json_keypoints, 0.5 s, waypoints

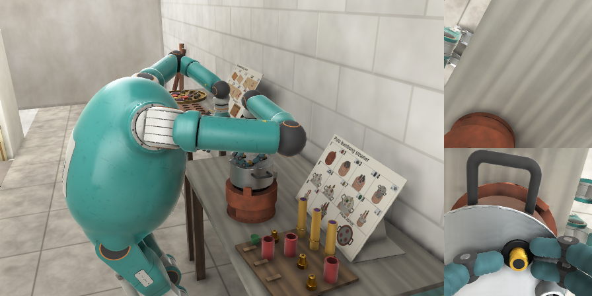R 379 -33 212, -2 3 -100, -98 -20 1, 22, tips 0 -21 130, 12 18 131, -12 18 131. L 363 245 191, 0 2 -100, 87 50 1, 126, tips 0 95 132, 12 -93 134, -12 -93 134. Base. Camera -86 -1190 769, 28 89 -37, 95 -30 -2
{"right": {"points": [381.5, -35.9, 331.9, 399.9, -28.4, 211.7, 358.5, -36.8, 212.3], "thumb": [0.0, -21.2, 129.7], "index": [11.5, 18.2, 130.8], "middle": [-11.5, 18.2, 130.9]}, "left": {"points": [362.4, 242.3, 310.5, 425.9, 281.4, 191.4, 299.5, 208.2, 189.6], "thumb": [0.0, 94.5, 132.0], "index": [11.5, -92.7, 134.2], "middle": [-11.5, -92.6, 134.2]}, "base": [0.0, 0.0, 0.000]}

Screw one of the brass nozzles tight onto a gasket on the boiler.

{"right": {"points": [381.5, -35.9, 343.0, 402.2, -27.9, 222.7, 356.2, -37.3, 223.3], "thumb": [0.0, -22.6, 129.7], "index": [11.5, 21.2, 130.8], "middle": [-11.5, 21.2, 131.0]}, "left": {"points": [362.6, 242.2, 310.4, 426.1, 281.3, 191.3, 299.8, 208.1, 189.5], "thumb": [0.0, 95.2, 131.4], "index": [11.5, -93.5, 134.1], "middle": [-11.5, -93.6, 134.0]}, "base": [0.0, -0.2, 0.000]}
